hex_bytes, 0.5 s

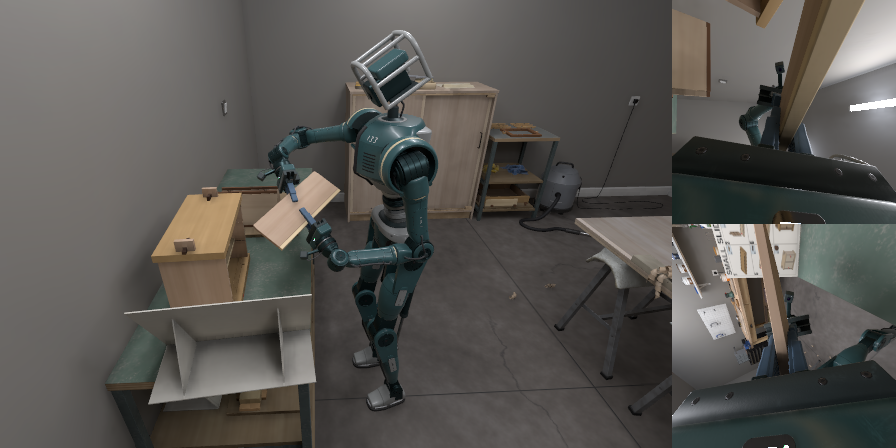R -146 556 1160, 33 52 -79, -28 85 44, 12. L -114 586 1123, -59 -52 62, 28 -85 -44, 12. Base. Camera 840, 0 49 87, 100 0 0

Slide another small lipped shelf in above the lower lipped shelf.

8047FF7FF7ED7FC806A7D800800800800800800FFF800800800
